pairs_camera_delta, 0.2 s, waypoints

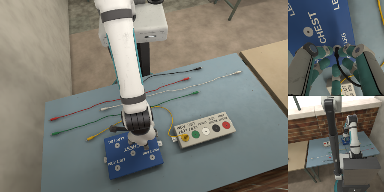R -4 168 600, 5 46 89, 82 -53 23, 27, tips 0 -23 147, 20 -6 146, 13 17 146, -12 17 146, -20 -7 147. Base. Camera 1522, -5 -46 -89

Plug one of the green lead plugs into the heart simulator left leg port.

position x=-6 y=-8 z=-18 rotation rx=+0.1 ry=+0.0 rz=+0.0 grip=+8 thumb thumb_x=+0 thumb_y=-3 thumb_z=+0 index index_x=+6 index_y=-2 index_z=+1 middle middle_x=+3 middle_y=+5 middle_z=+0 ring ring_x=-3 ring_y=+3 ring_z=+1 little little_x=-5 little_y=-2 little_z=+1 | base forward=+0 left=+0 turn_left=+0.0
